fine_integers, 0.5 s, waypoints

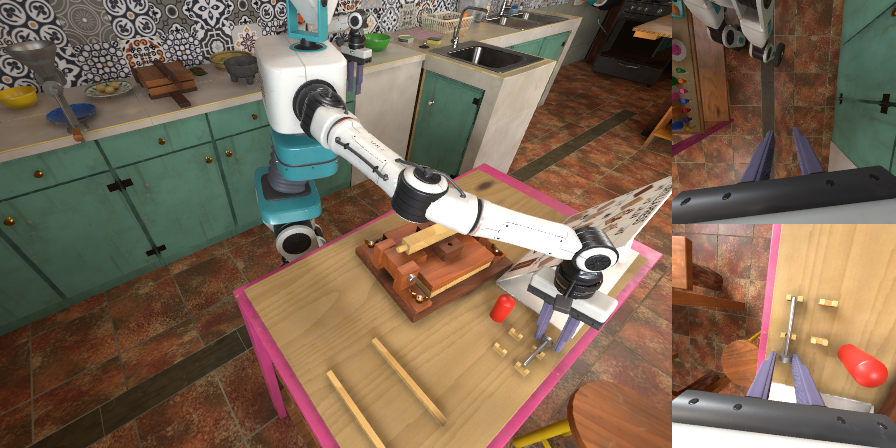R 431 -733 29, 10 -15 -98, -35 92 -17, 29. L 339 390 173, 0 0 -100, -49 87 0, 34. Base. Camera -116 -934 678, 20 71 -68, 96 -27 1
43095,-73303,2871,-5570,30055,-2489,2914,33944,38982,17312,7998,-30369,32,3362,0,0,0

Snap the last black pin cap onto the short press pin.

43125,-73316,2792,-5554,30049,-2498,19,33980,38964,17314,7998,-30367,26,3361,0,-2,-5
